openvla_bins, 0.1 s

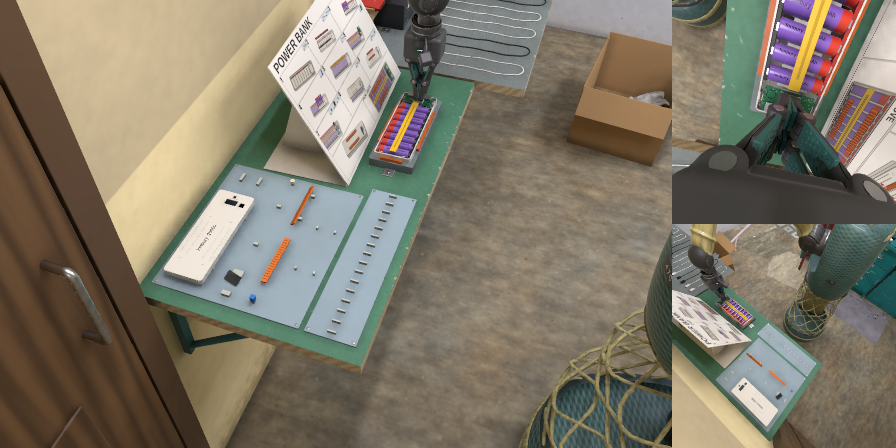R 194 -307 1447, 3 67 74, -93 -25 27, 0. Camera 926, -3 -67 -74

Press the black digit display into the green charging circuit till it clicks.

128 129 128 128 128 128 0
